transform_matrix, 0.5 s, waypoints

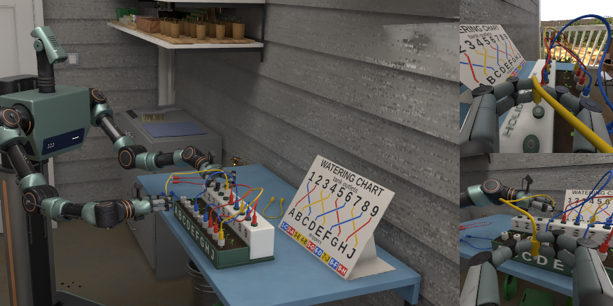R 697 -116 143, 39 92 0, 92 -39 9, 5, tips 0 -14 129, 12 7 130, -12 10 131. L 842 45 170, 88 -44 -19, -47 -88 -9, 6, tips 0 13 129, 12 -9 130, -12 -11 130. Base. Camera 1704 -1625 842, -44 85 -28, 89 46 2
right matrix: -0.086 0.918 0.388 0.697 0.038 -0.386 0.922 -0.116 0.996 0.094 -0.001 0.143; gripper: 0.005; thumb: 0.000 -0.014 0.129; index: 0.012 0.007 0.130; middle: -0.012 0.010 0.131
left matrix: 0.128 -0.466 0.875 0.842 -0.165 -0.880 -0.445 0.045 0.978 -0.088 -0.190 0.170; gripper: 0.006; thumb: 0.000 0.013 0.129; index: 0.012 -0.009 0.130; middle: -0.012 -0.011 0.130
base: 0.000 0.000 0.000

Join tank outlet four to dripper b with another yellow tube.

right matrix: -0.086 0.918 0.388 0.698 0.037 -0.386 0.922 -0.116 0.996 0.094 -0.001 0.143; gripper: 0.000; thumb: 0.000 -0.001 0.121; index: 0.012 -0.003 0.124; middle: -0.012 -0.003 0.124
left matrix: 0.128 -0.466 0.875 0.842 -0.165 -0.880 -0.445 0.044 0.978 -0.088 -0.190 0.153; gripper: 0.000; thumb: 0.000 0.000 0.121; index: 0.012 0.000 0.124; middle: -0.012 0.000 0.124
base: -0.001 0.000 0.001
